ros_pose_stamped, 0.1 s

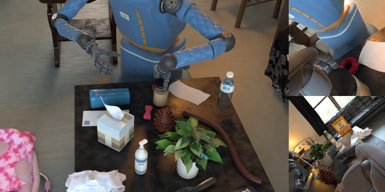R 546 152 661, -37 90 -21, 93 38 0, 96, tips 17 -12 122, 29 105 124, 6 106 125, -18 106 121. L 450 371 583, 1 -1 -100, 64 77 0, 62, tips 17 -8 124, 27 -86 125, 6 -87 124, -14 -43 56. Camera 1670 1132 1692, -63 -44 -64, -60 80 3
right_pose: {position: {x: 0.5463, y: 0.1518, z: 0.6614}, orientation: {x: -0.434, y: -0.646, z: -0.349, w: 0.522}}
right_gripper: {position: 0.0960}
right_thumb: {thumb_x: 0.0169, thumb_y: -0.0116, thumb_z: 0.1220}
right_index: {index_x: 0.0290, index_y: 0.1049, index_z: 0.1235}
right_middle: {middle_x: 0.0056, middle_y: 0.1062, middle_z: 0.1246}
right_ring: {ring_x: -0.0179, ring_y: 0.1057, ring_z: 0.1211}
left_pose: {position: {x: 0.4497, y: 0.3706, z: 0.5833}, orientation: {x: 0.342, y: 0.940, z: -0.002, w: 0.004}}
left_gripper: {position: 0.0624}
left_thumb: {thumb_x: 0.0168, thumb_y: -0.0077, thumb_z: 0.1236}
left_index: {index_x: 0.0271, index_y: -0.0858, index_z: 0.1247}
left_middle: {middle_x: 0.0056, middle_y: -0.0874, middle_z: 0.1236}
left_ring: {ring_x: -0.0136, ring_y: -0.0430, ring_z: 0.0562}

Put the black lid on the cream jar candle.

right_pose: {position: {x: 0.5461, y: 0.1517, z: 0.6618}, orientation: {x: -0.434, y: -0.646, z: -0.349, w: 0.522}}
right_thumb: {thumb_x: 0.0168, thumb_y: -0.0117, thumb_z: 0.1219}
right_index: {index_x: 0.0291, index_y: 0.1049, index_z: 0.1235}
right_middle: {middle_x: 0.0056, middle_y: 0.1060, middle_z: 0.1246}
right_ring: {ring_x: -0.0180, ring_y: 0.1058, ring_z: 0.1211}
left_pose: {position: {x: 0.4506, y: 0.3699, z: 0.5847}, orientation: {x: 0.343, y: 0.939, z: 0.000, w: 0.002}}
left_gripper: {position: 0.0477}
left_thumb: {thumb_x: 0.0214, thumb_y: -0.0520, thumb_z: 0.1126}
left_index: {index_x: 0.0251, index_y: -0.0622, index_z: 0.1212}
left_middle: {middle_x: 0.0056, middle_y: -0.0658, middle_z: 0.1196}
left_ring: {ring_x: -0.0134, ring_y: -0.0426, ring_z: 0.0566}
